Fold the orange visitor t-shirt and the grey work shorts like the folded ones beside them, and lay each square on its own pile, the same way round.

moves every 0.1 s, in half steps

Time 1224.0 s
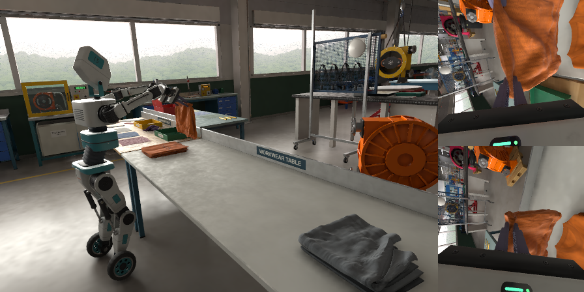C514 R434557830567559544451580467011e389522725 L409558869567560544450580467011e289527835

R520512513503500497500 L519510515503500497500
R516512510503500497500 L518512512503500497500
R514510509 L516510510
R514508509 L515508508502500499500
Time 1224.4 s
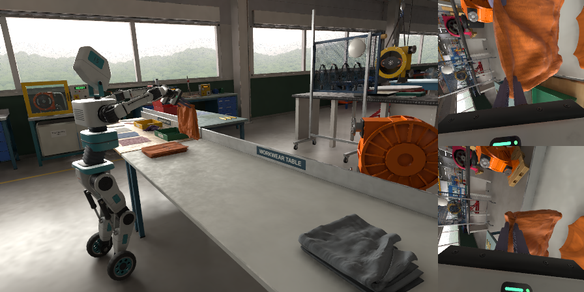C514 R438560833568558545452582468011e389524727 L413560871568558544452582468011e292530833

R511506507500500498500 L511508507502498499500
R507506504 L507506506
R505504503502500499500 L505502503500500498500
L503500503
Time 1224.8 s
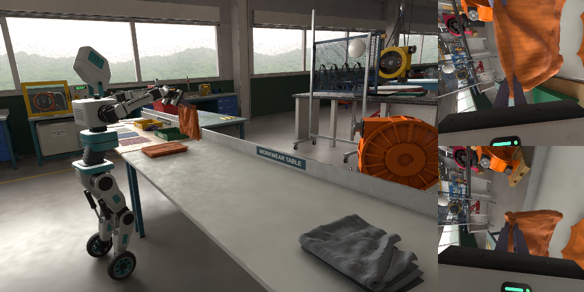C514 R440561834568557546453582468011e389525729 L415562873568557545452582468011e294531831

R502500500
L500500500
hold
hold
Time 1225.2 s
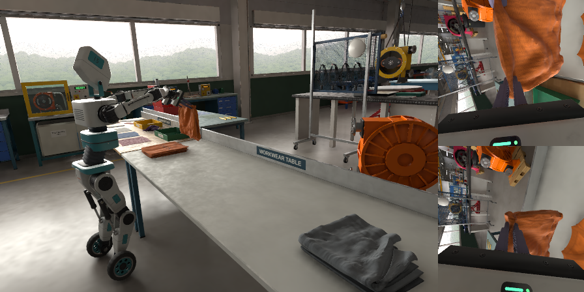C514 R440562834568557546453582469011e389526729 L415562873569557545453582468011e295532831

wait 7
R502500500 L502500500
R504504501 L501504502
R504508501 L503508503
R504510501 L505510503502500499500
